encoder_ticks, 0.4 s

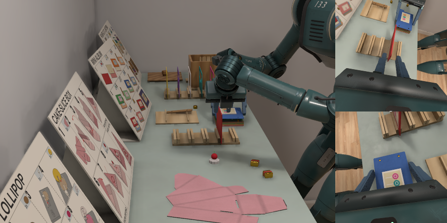R joints 21 33 -37 114 -113 77 -40, 383 -57 37, 4 64 -77, 100 -6 0, 93. L joints 30 47 -21 101 -84 89 -59, 440 204 128, -1 -70 -71, -100 1 1, 26. Torso joints 386. Base. Camera 644 1780 597, -3 -96 -29, -100 3 -2
2291,2425,1630,3343,761,2923,1589,93,2389,2583,1807,3197,1088,3064,1373,26,386,0,0,2048

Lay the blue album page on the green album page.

2287,2425,1628,3339,759,2918,1584,90,2389,2583,1808,3197,1088,3064,1373,26,386,0,0,2048
